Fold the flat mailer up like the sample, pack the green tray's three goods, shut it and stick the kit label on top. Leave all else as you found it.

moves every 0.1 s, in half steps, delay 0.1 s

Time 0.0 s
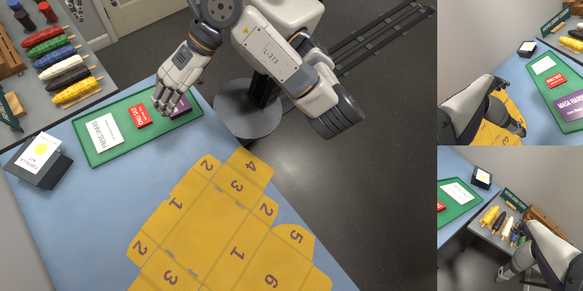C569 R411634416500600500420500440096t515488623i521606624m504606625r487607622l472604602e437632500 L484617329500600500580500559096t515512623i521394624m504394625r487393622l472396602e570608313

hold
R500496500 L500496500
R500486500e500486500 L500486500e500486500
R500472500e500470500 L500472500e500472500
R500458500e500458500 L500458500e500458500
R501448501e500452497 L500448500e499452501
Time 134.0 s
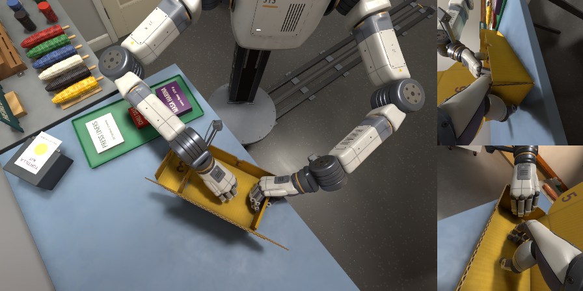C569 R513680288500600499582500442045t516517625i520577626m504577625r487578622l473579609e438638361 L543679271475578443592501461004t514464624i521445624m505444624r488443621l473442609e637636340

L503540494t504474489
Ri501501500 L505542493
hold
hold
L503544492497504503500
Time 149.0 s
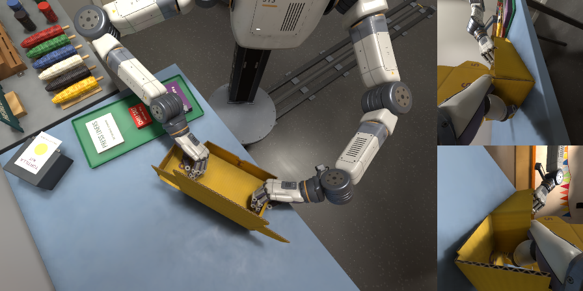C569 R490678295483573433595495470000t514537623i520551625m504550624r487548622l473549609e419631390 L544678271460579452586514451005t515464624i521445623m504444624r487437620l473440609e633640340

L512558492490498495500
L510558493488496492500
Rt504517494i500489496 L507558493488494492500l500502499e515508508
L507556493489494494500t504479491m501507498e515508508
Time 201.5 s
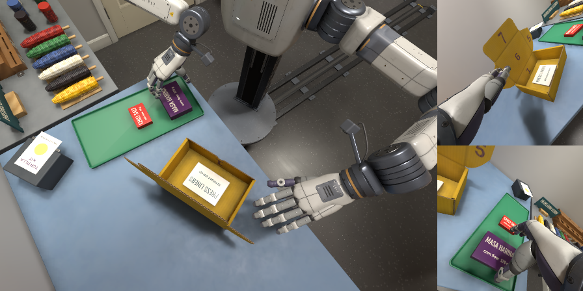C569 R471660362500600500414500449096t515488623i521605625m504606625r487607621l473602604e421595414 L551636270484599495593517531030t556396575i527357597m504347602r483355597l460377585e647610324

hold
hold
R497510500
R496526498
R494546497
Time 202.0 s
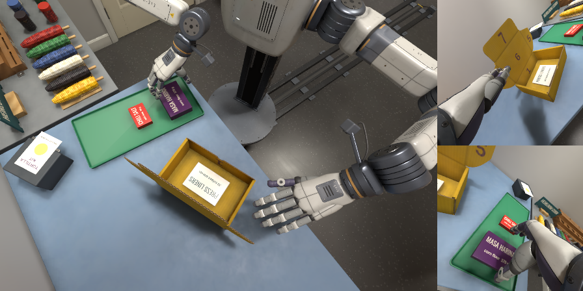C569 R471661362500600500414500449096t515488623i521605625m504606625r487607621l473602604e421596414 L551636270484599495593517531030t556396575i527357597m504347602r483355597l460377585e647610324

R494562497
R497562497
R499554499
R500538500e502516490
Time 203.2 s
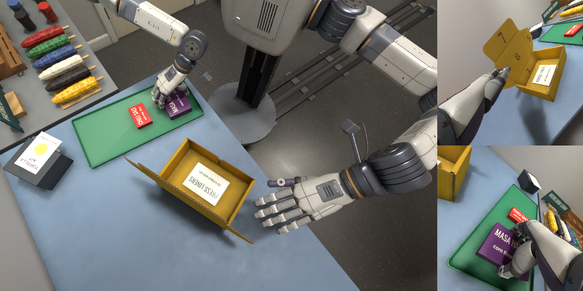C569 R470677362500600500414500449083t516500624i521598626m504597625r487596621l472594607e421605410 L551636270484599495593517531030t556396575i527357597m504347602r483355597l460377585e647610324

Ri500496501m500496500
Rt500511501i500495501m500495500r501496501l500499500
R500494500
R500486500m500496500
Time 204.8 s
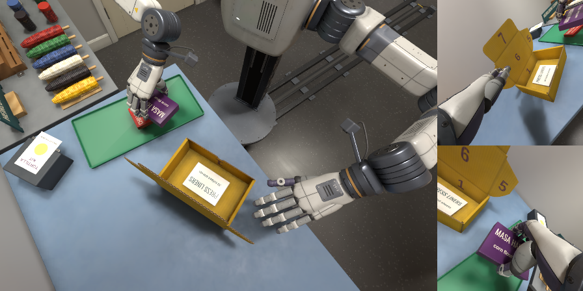C569 R461650338500600501444501417081t516501625i521597626m504596625r487596621l472594607e419592422 L551636270484599495593517531030t556396575i527357597m504347602r483355597l460377585e647610324

R532498392e547496406
R535500393e551496410
R542500397
R554500405
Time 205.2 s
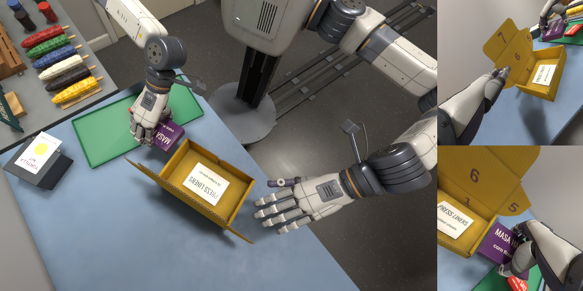C569 R467649317500600501446501416081t516501625i521597626m504596625r487596621l472594607e427591405 L551636270484599495593517531030t556396575i527357597m504347602r483355597l460377585e647610324

R572502416
R583502427e574506421
R592502435e578504429
R594500436e585502433
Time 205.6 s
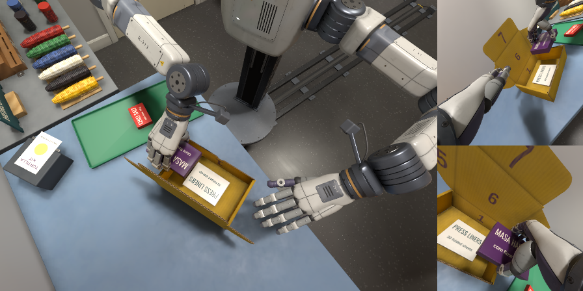C569 R482649300500600501446501416081t516501625i521597626m504596625r487596621l472594607e441593388 L551636270484599495593517531030t556396575i527357597m504347602r483355597l460377585e647610324

R591506439e586506440
R582514442e582528444
R562524455e559552457
R529530476e525560477
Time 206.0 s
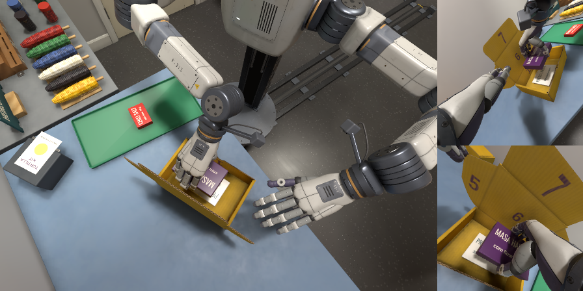C569 R501652288500600501446501416081t516501625i521597626m504596625r487596621l472594607e461598373 L551636270484599495593517531030t556396575i527357597m504347602r483355597l460377585e647610324

R506526492e505546490
Re497518500
hold
hold
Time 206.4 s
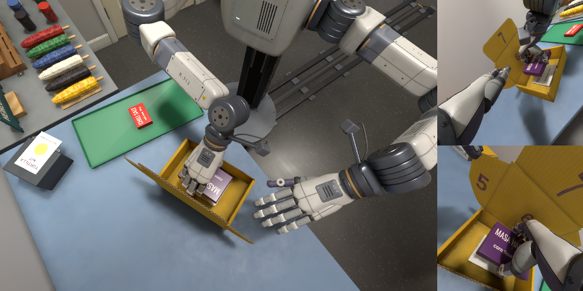C569 R501656287500600500445500416080t516501625i521597626m504596625r487596621l472594607e462604372 L551636270484599495593517531030t556396575i527357597m504347602r483355597l460377585e647610324

hold
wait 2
R500508500
R501518499e497526500
R501538499e497544500
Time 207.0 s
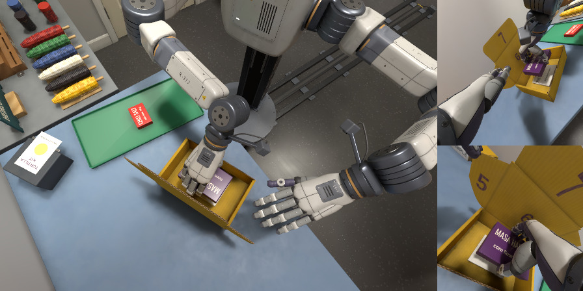C569 R501657287500600500445500416080t516501625i521597626m504596625r487596621l472594607e462606372 L551636270484599495593517531030t556396575i527357597m504347602r483355597l460377585e647610324

R499554499 Le500498500
R499564499500498500500e497540500
R501560499e501546499
R501554501e501556501
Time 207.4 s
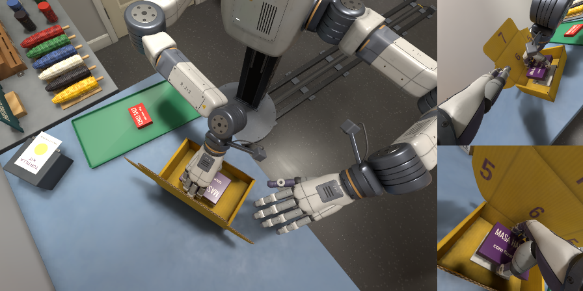C569 R501667286500600500446500416080t516501625i521597626m504596625r487596621l472594607e462615372 L551636270484599495593517531030t556396575i527357597m504347602r483355597l460377585e647610324

R500534500e501538501
R500520500
R500512500
hold
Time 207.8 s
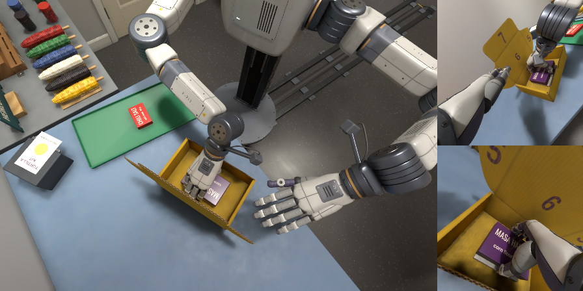C569 R501674286500600500446500416080t516501625i521597626m504596625r487596621l472594607e462620372 L551636270484599495593517531030t556396575i527357597m504347602r483355597l460377585e647610324

R501502501t499508500i500497500m500497500l500499501
R501502501t500503500i500499500m500499500r500499500l500500501
R500504500t500499500i500501500m500501500r500501500l500501500
Rt500497500i500503500m500503500r500503500l500503499
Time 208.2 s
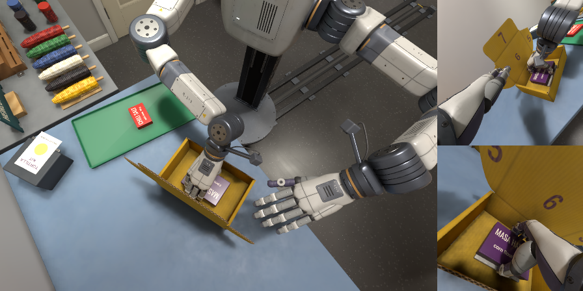C569 R501675286500600500446500416082t516500624i521597626m504597625r487596621l472594608e462620372 L551636270484599495593517531030t556396575i527357597m504347602r483355597l460377585e647610324

Ri500503500m500503500r500503500
hold
hold
hold
R500480500
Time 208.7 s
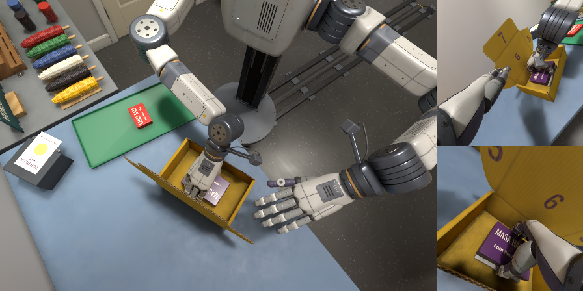C569 R501675286500600500446500416088t516498625i521601626m504600625r487599621l472596607e462620372 L551636270484599495593517531030t556396575i527357597m504347602r483355597l460377585e647610324

R500458500i500499500
R500432500t500498500r500502500l500503499
R498420504t499502500i500496500m500495500r501495500l500499500
R484414515t499503500
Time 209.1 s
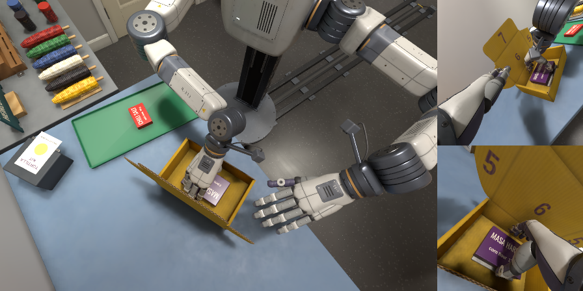C569 R501664286500600500446500416088t516497625i521599626m504599625r487599621l472597606e461615372 L551636270484599495593517531030t556396575i527357597m504347602r483355597l460377585e647610324

R462418529i500496500m500495500e455452525
R435442548i500497500
R415470561t500501500i500501500
R403488566t500506500i500499500m500498500
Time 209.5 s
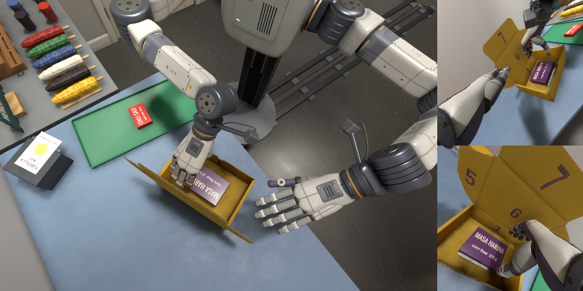C569 R493652293500600500446500416079t515500625i521595626m504594625r488594621l472595607e453609376 L551636270484599495593517531030t556396575i527357597m504347602r483355597l460377585e646611324

R400494569t500501500i500501500m500499500e410500574
R405494571500502500500t500505500i500497500m500498500e420494576
R407494571500506500500t500497500m500501500l500498501
R414498578500514500500t500497500
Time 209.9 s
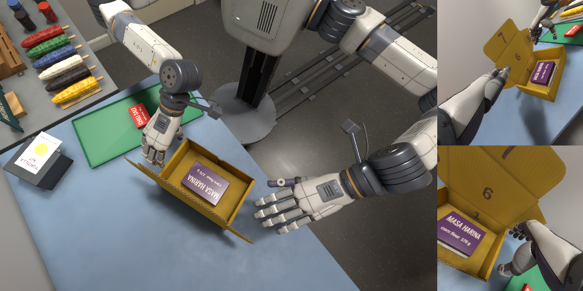C569 R473650307500600499445499416075t515504625i521594626m504593625r488594621l472595607e435608390 L551636270484599495593517531030t556396575i527357597m504347602r483355597l460377585e647610324

R421498588501524499500m500501500
R431500593501532499500e453498576
R435502597503538500500e458498573
R440504598501542501500e464496571
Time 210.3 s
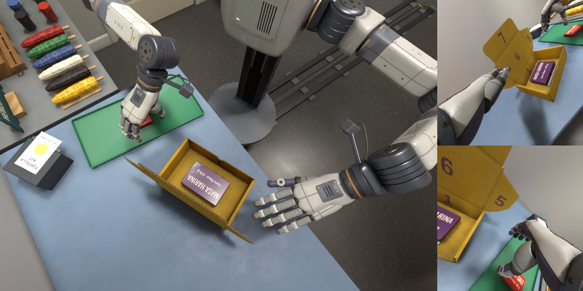C569 R456650327500600499429500429078t515500625i521593626m504594625r488594621l472593608e421609410 L551636270484599495593517531030t556396575i527357597m504347602r483355597l460377585e647610324

R442508594501540501500l500501500
R452536578503534500500
R463560558503524500500l500501500
R482564530501514499500l500501500
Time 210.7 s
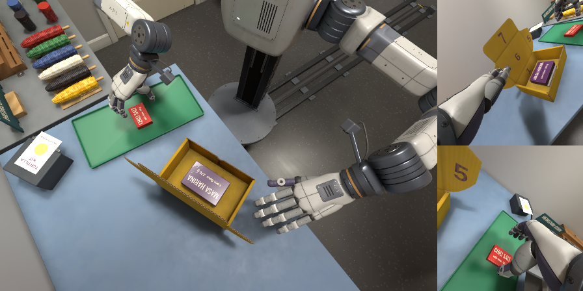C569 R446656343500600500415500448078t515500625i521593626m504594625r488594621l472594607e416612422 L551636270484599495593517531030t556396575i527357597m504347602r483355597l460377585e647610324

R492550510500506500500
R500526500
hold
hold
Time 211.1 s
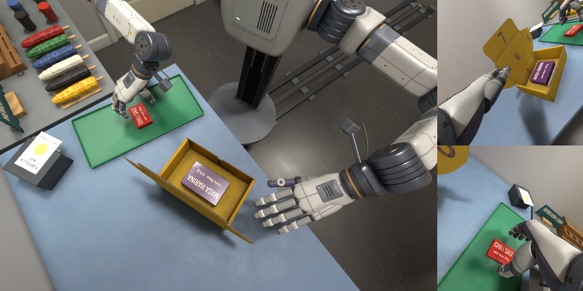C569 R445663344500600500413500450078t515500625i521593626m504594625r488594621l473594608e416615423 L551636270484599495593517531030t556396575i527357597m504347602r483355597l460377585e647610324

R500500500
hold
R497506500
R496516501
R490534504
R483552508500498500500
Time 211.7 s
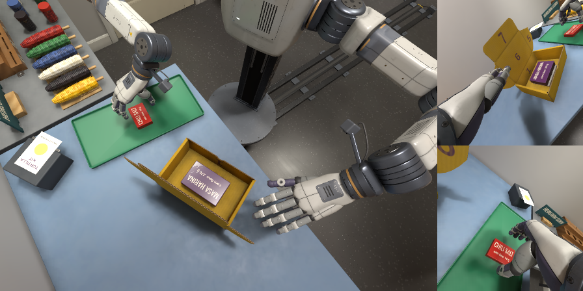C569 R445664344500600500414500450078t515500625i521593626m504594625r488594621l473594608e416616424 L551636270484599495593517531030t556396575i527357597m504347602r483355597l460377585e647610324

R481562506e496520517
R488556505
R496544501
R500530500
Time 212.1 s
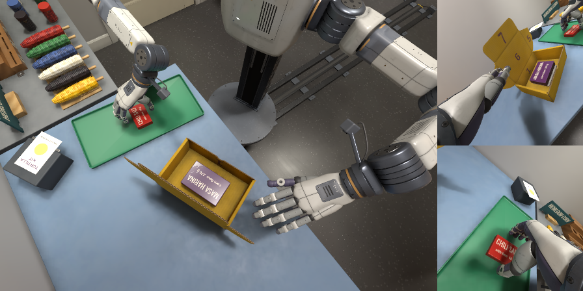C569 R442676345500600500414500449078t515500625i521593626m504594625r488594621l473594608e415621426 L551636270484599495593517531030t556396575i527357597m504347602r483355597l460377585e647610324

R500520500t500511500i500490500m500488500r500487500l500488502
R500510500
Rt500510500i500491500m500488500r500488500l500489501
Rt500509500i500491500m500489500r500494500
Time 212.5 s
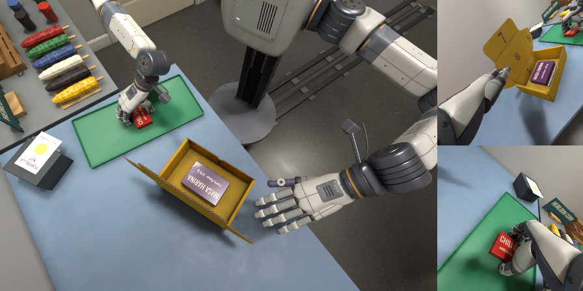C569 R442680345500600500414500449063t515508625i521586626m504585625r488585621l473584610e415622426 L551636270484599495593517531030t556396575i527357597m504347602r483355597l460377585e647610324

Rt500509500i500491500m500495500r500495500l500497500
Rt500503500i500500499m500499500r500496500l500497500
hold
Rt500507499i500500499m500498499r500499500
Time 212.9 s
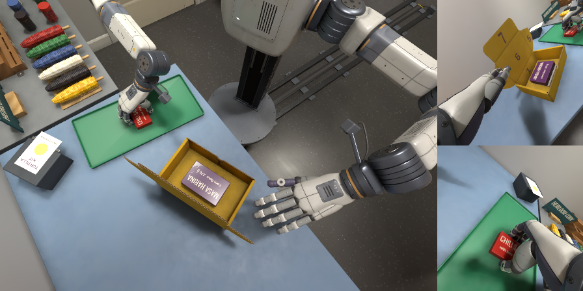C569 R442680345500600500414500449053t515512625i521580626m504579626r488578621l473579609e415622426 L551636270484599495593517531030t556396575i527357597m504347602r483355597l460377585e647610324

Rt500510499i500496500m500497499
hold
R500490500t500511499i500493500m500493499l500497500
R500476500
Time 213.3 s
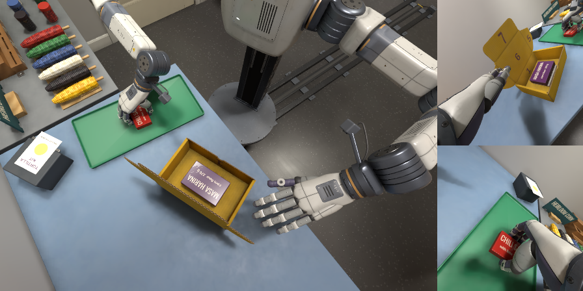C569 R442680345500600500414500449051t516514625i521580625m504579625r488579622l473578609e415622426 L551636270484599495593517531030t556396575i527357597m504347602r483355597l460377585e647610324

R499452499t499512498l500497500
R502434496500496500500
R511424485500486500500e500458492
R521424473500474500500
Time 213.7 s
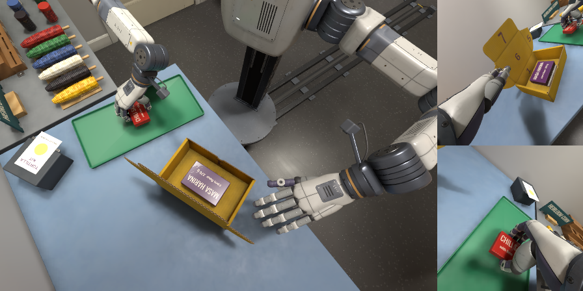C569 R442670345500600500415500447051t515513624i521579625m504578625r488579622l473575609e415617426 L551636270484599495593517531030t556396575i527357597m504347602r483355597l460377585e647610324

R527432462500464500500
R529442457500460500500
R529448455500460500500
R535450452500462500500
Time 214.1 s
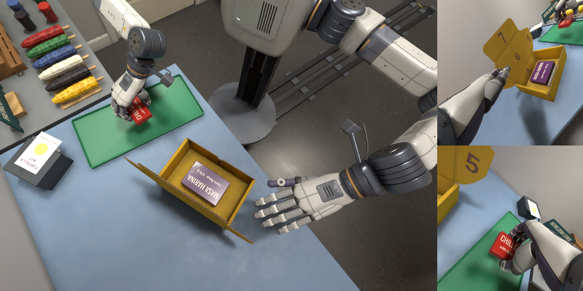C569 R447658338500600500428500431051t515513624i521579625m504578625r488579622l473575609e416612424 L551636270484599495593517531030t556396575i527357597m504347602r483355597l460377585e647610324

R547460438500468500500
R562472422500478500500
R572486410500488500500e546488404
R575496407e554490402
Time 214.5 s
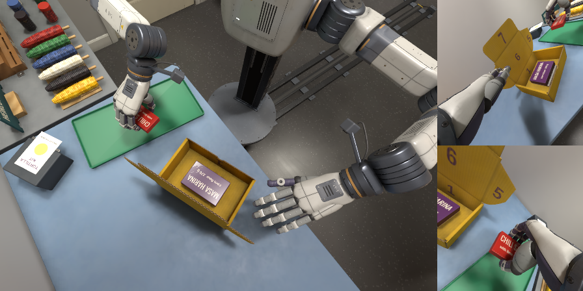C569 R457649324500600500446500416051t515513624i521579625m504578625r488579622l473575609e422609409 L551636270484599495593517531030t556396575i527357597m504347602r483355597l460377585e647610324

R579500412e564492401
R583500416e571494406
R590500424e576496412
R595502429e580500419
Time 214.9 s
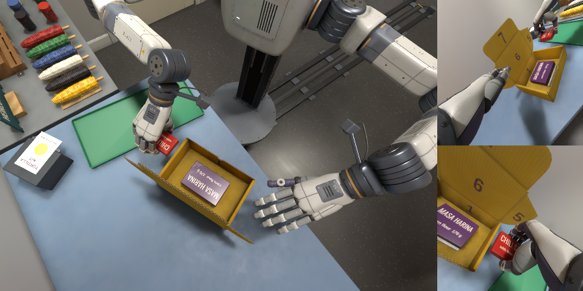C569 R473649307500600501446501416051t515513624i521579625m504578625r488579622l473575609e436607390 L551636270484599495593517531030t556396575i527357597m504347602r483355597l460377585e647610324

R597502434e584496426
R597504434e590496432
R591510436e592502438
R582518442e589510446
